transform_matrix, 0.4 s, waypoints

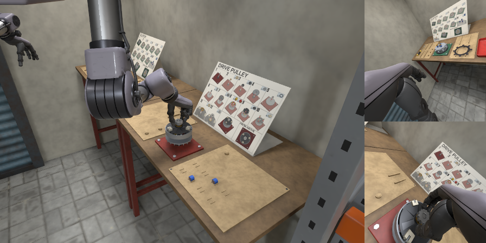R 285 -358 119, -1 0 -100, 77 -64 -1, 39, tips 15 19 124, 23 74 125, 5 74 125, -11 40 66, -27 38 60. L 592 425 260, 0 0 -100, -100 0 0, 96, tips 15 12 123, 26 -105 124, 5 -106 125, -16 -106 122, -40 -102 103. Base. Camera -541 -424 594, 86 5 -50, 6 -100 0
right matrix: 0.638 0.770 -0.010 0.285 0.770 -0.638 0.000 -0.358 -0.006 -0.007 -1.000 0.119; gripper: 0.039; thumb: 0.015 0.019 0.124; index: 0.023 0.074 0.125; middle: 0.005 0.074 0.125; ring: -0.011 0.040 0.066; little: -0.027 0.038 0.060
left matrix: 0.000 -1.000 -0.001 0.592 -1.000 0.000 -0.001 0.425 0.001 0.001 -1.000 0.260; gripper: 0.096; thumb: 0.015 0.012 0.123; index: 0.026 -0.105 0.124; middle: 0.005 -0.106 0.125; ring: -0.016 -0.106 0.122; little: -0.040 -0.102 0.103
base: 0.000 0.000 0.000

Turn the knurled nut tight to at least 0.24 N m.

right matrix: -0.222 0.975 -0.001 0.285 0.975 0.222 0.002 -0.358 0.002 0.000 -1.000 0.120; thumb: 0.015 0.020 0.124; middle: 0.005 0.073 0.125; ring: -0.011 0.040 0.065; little: -0.027 0.037 0.059
left matrix: 0.000 -1.000 0.000 0.592 -1.000 0.000 0.000 0.425 0.000 0.000 -1.000 0.260
